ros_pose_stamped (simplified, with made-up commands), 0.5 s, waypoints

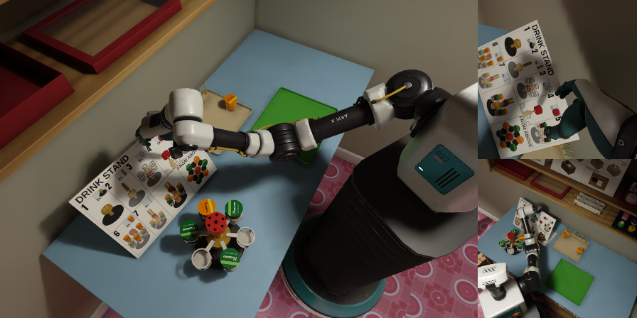R 583 -482 1091, -14 -23 -96, 85 -53 0, 72, tips 15 3 124, 23 90 126, 7 90 125, -10 40 66, -21 39 60. Base. Camera 627 39 1745, -27 -46 -84, -87 50 0
pose: {position: {x: 0.5833, y: -0.4822, z: 1.0908}, orientation: {x: 0.866, y: 0.481, z: -0.120, w: 0.067}}
gripper: {position: 0.0722}
thumb: {thumb_x: 0.0147, thumb_y: 0.0031, thumb_z: 0.1244}
index: {index_x: 0.0235, index_y: 0.0903, index_z: 0.1256}
middle: {middle_x: 0.0068, middle_y: 0.0904, middle_z: 0.1251}
ring: {ring_x: -0.0098, ring_y: 0.0397, ring_z: 0.0663}
little: {little_x: -0.0213, little_y: 0.0389, little_z: 0.0596}
base: {forward: 0.0000, left: 0.0000, turn_left: 0.000}

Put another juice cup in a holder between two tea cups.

pose: {position: {x: 0.5215, y: -0.6082, z: 1.0868}, orientation: {x: 0.826, y: 0.549, z: -0.109, w: 0.070}}
thumb: {thumb_x: 0.0148, thumb_y: 0.0028, thumb_z: 0.1244}
index: {index_x: 0.0239, index_y: 0.0909, index_z: 0.1255}
middle: {middle_x: 0.0068, middle_y: 0.0911, middle_z: 0.1250}
ring: {ring_x: -0.0098, ring_y: 0.0397, ring_z: 0.0664}
little: {little_x: -0.0209, little_y: 0.0392, little_z: 0.0597}
base: {forward: 0.0001, left: 0.0000, turn_left: 0.000}
